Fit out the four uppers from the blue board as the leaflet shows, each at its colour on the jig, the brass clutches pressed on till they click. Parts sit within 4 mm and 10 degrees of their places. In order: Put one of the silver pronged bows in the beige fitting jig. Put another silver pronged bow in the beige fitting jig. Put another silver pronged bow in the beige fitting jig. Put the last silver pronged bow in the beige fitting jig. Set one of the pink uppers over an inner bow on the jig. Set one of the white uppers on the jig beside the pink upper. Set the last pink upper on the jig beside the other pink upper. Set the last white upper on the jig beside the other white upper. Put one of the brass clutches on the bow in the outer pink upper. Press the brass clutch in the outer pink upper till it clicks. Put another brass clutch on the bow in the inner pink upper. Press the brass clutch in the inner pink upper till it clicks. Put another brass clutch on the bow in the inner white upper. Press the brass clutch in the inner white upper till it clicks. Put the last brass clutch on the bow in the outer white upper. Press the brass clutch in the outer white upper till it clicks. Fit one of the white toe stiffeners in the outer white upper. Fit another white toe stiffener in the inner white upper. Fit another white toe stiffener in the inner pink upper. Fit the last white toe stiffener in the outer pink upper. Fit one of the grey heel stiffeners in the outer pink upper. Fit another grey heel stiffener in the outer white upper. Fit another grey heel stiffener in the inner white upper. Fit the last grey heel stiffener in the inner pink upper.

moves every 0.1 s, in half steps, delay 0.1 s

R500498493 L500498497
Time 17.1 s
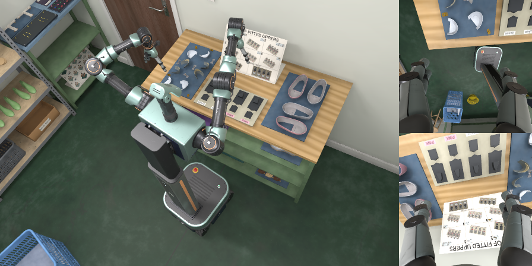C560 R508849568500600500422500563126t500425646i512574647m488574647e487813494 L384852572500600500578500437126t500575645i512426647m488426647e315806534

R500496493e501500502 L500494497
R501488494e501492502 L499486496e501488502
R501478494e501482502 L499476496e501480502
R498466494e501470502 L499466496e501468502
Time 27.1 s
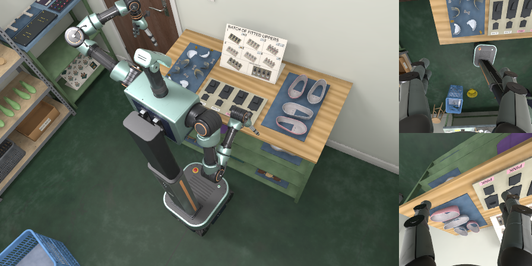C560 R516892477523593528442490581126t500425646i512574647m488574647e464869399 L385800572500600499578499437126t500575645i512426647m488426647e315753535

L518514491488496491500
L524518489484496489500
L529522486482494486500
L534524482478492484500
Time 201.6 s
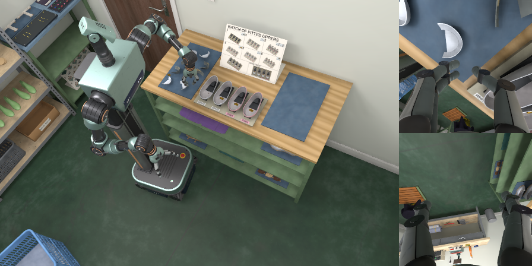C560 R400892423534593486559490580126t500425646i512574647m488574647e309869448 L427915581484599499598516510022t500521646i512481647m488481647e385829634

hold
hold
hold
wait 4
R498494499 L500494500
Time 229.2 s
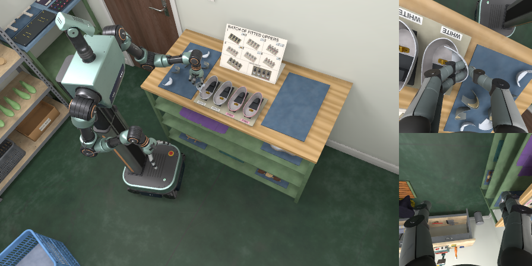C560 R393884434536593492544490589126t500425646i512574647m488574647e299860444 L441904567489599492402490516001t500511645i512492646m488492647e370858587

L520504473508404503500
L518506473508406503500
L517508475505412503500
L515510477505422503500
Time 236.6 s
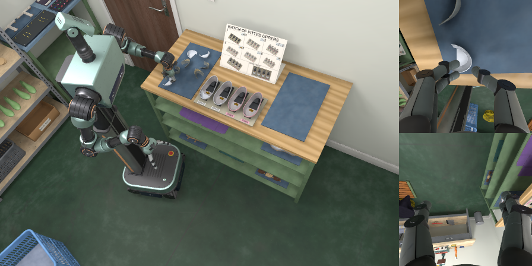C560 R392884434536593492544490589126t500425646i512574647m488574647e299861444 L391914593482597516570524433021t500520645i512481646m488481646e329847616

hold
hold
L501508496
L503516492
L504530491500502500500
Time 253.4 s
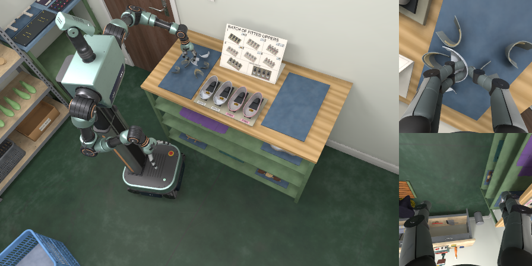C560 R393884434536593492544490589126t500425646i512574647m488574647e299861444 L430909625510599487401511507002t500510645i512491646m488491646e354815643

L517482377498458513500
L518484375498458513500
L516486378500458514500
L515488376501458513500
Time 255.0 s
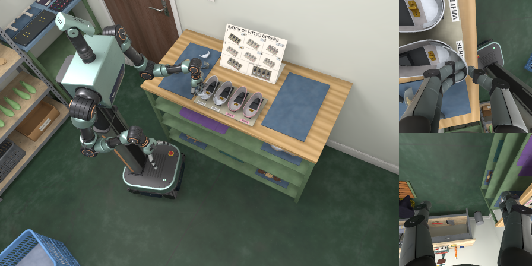C560 R393884434536593492544490589126t500425646i512574647m488574647e298860444 L441904550492599491434488426002t500511645i512491646m488491647e370861570

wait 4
L498500503
hold
hold
hold
B502499501
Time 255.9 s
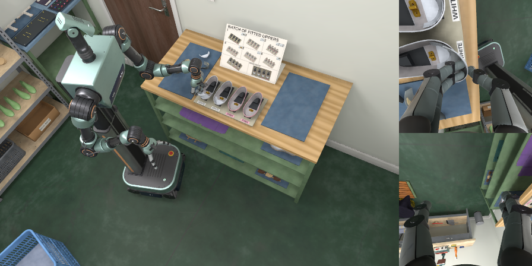C560 R393884434536593492544490589126t500425646i512574647m488574647e298860444 L441904550492599491434488426002t500511645i512491646m488491647e370861571

B509495503
B519490507
B530484511
B539480514
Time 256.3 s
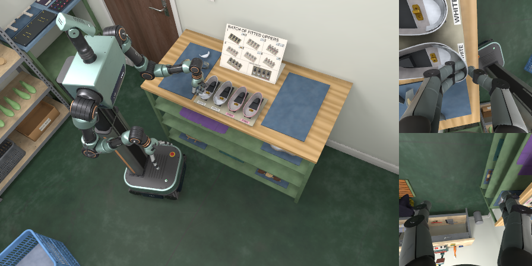C560 R397883432537593493543490590126t500425646i512574647m488574647e302860441 L444903549492599491435488425002t500511645i512491646m488491647e372861569

B548475517
B554472519
B557470520
B560470522
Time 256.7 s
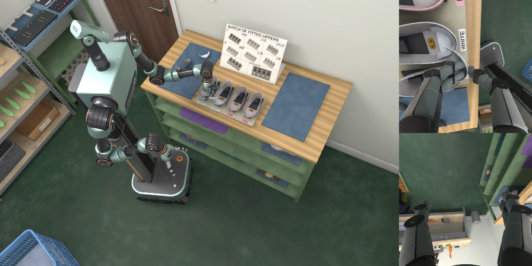C560 R420884421536593495539490592126t500425646i512574647m488574647e323861427 L462904540492599491439488422002t500511645i512491646m488491647e386861558

B561469522
B558471521
B552473519
B547476518
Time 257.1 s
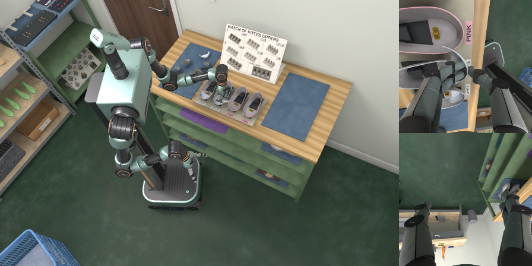C560 R449884410536593497533490594126t500425646i512574647m488574647e350861410 L482904532493599490444488418002t500511645i512491646m488491647e406861545

B540479515
Lm500511495 B530484511
B520490507
L493496504 B509495504
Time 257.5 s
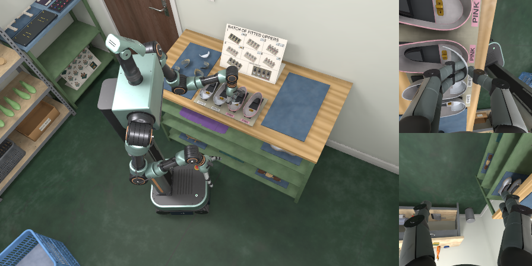C560 R466884404536593499529490595126t500425646i512574647m488574647e370860400 L495904527493599490447488416002t500511645i512491646m488491646e419861537

hold
hold
hold
hold
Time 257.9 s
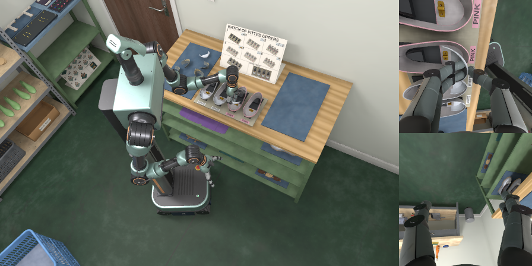C560 R466883405537593499529490595126t500425646i512574647m488574647e372860398 L494904528494599490447488416002t500511645i512491646m488491646e421861536

hold
hold
hold
hold
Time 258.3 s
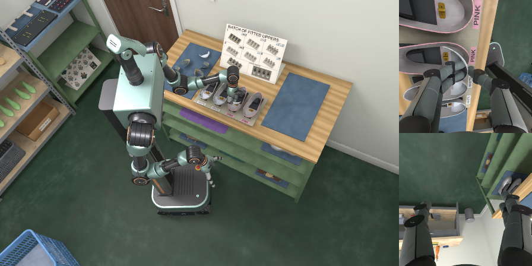C560 R468884404537593499529490595126t500425646i512574647m488574647e373861399 L496904528493599490447488416002t500511645i512491646m488491646e421861536

hold
hold
L499506501
L499514501
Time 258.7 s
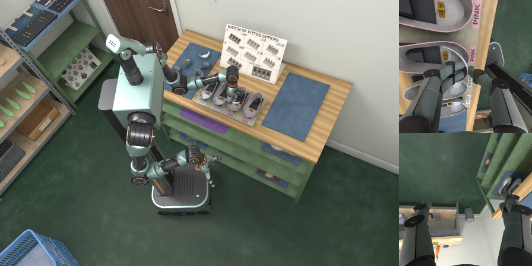C560 R467884405537593499529490595126t500425646i512574647m488574647e373860398 L495904528493599490447488416002t500511645i512491646m488491646e421861536

L496522502
L494526503
L494522503500498497500
L496514502
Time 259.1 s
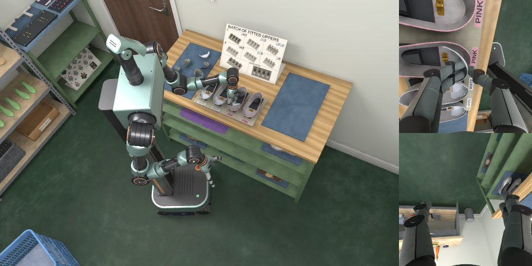C560 R467884405537593499529490595126t500425646i512574647m488574647e373860398 L495909528493599490448488416002t500511645i512491646m488491646e420861536

hold
hold
hold
L500506497506498500500
L501514496510496501500
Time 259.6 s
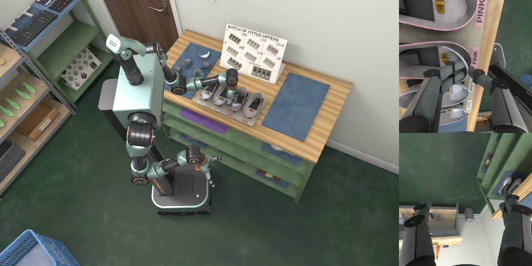C560 R467884405537593499529490595126t500425646i512574647m488574647e373860399 L495910528494599490448488415002t500511645i512491646m488491646e419861536

L501524496508498500500
L500528497506498500500t500490496i500510495
L497526500
L497518500t500492497i500508497m500508497
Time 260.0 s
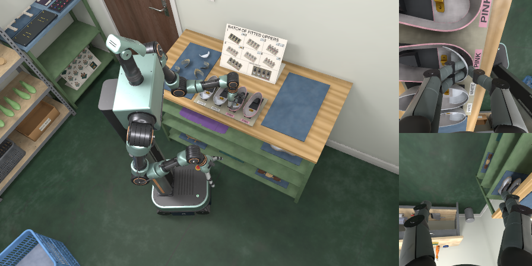C560 R467884404537593499529490595126t500425646i512574647m488574647e373860399 L495915528494600495450493414002t500511645i512491646m488491646e419861532

Lt500497499i500502499m500503499
Lt500501500i500499500m500499500
Lt500502500i500498500m500498500
Lt500503500i500497500m500497500
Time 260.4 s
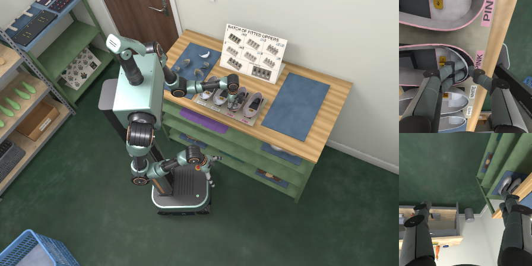C560 R467884405537593499529490595126t500425646i512574647m488574647e373860399 L495918528494600496450493414004t500512646i512490647m488490647e419861532

Lt500504500i500496500m500496500
Lt500504500i500495500m500495500
L499500501
hold
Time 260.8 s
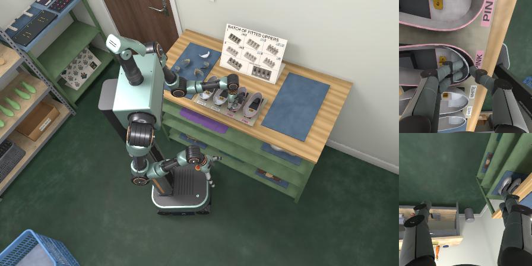C560 R467884405537593499529490595126t500425646i512574647m488574647e373860399 L495918528494600496450493414012t500516646i512487647m488486647e419861532

hold
Lt500504500i500496500m500496500
L497496497t500507500i500493500m500493500
L494494495
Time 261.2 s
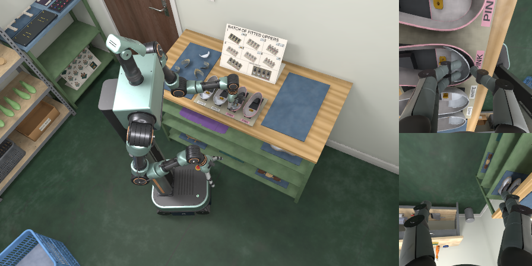C560 R467884405537593499529490595126t500425646i512574647m488574647e373860399 L495918528494600496450493414017t500518646i512484647m488483647e419861532

L494492492
L493494493
L496504496497502500500
L496514499494502500500
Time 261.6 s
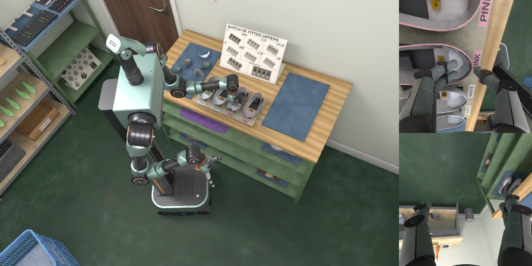C560 R467884405537593499529490595126t500425646i512574647m488574647e373860399 L494917526494600496450493414029t500524646i512478647m488477647e418862531

L497522503494502500500
L496526502494504500500
L496520499494502500500
L494510495
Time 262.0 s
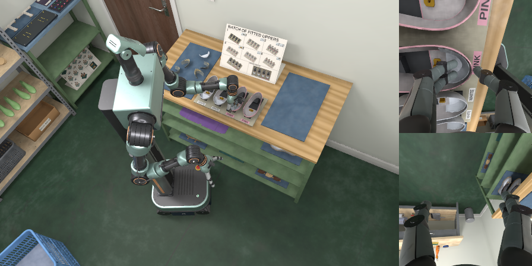C560 R467884405537593499529490595126t500425646i512574647m488574647e373860398 L494921526494599492448490415029t500524646i512478647m488477647e418862533

L494502495499500499500
L494500495
L496498496
hold
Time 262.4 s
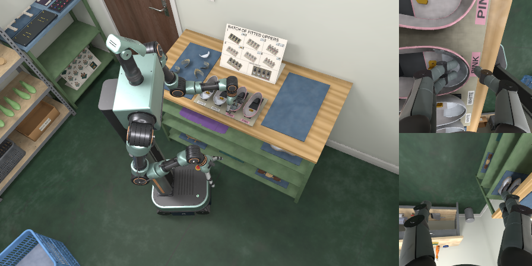C560 R467884405537593499529490595126t500425646i512574647m488574647e373860399 L493923525494599490448488415029t500524646i512478647m488477647e417862533

hold
hold
L499486501t500498500i500501500m500502500
L500472503t500494499i500505499m500505499
